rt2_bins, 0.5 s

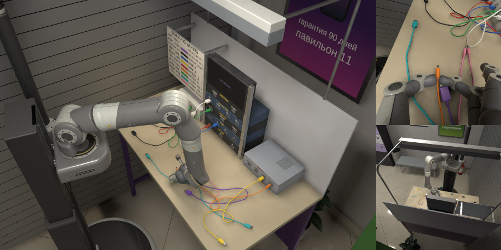R 477 22 12, -4 72 -69, 97 21 16, 3, tips 0 -15 158, 30 104 172, 0 11 160, -30 113 166. Camera 146 -994 1338, 25 68 -69, 94 -35 0

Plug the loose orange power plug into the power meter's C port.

0 136 130 159 155 132 124 255 128 126 129 128 122 131 128 132 131 128 120 132
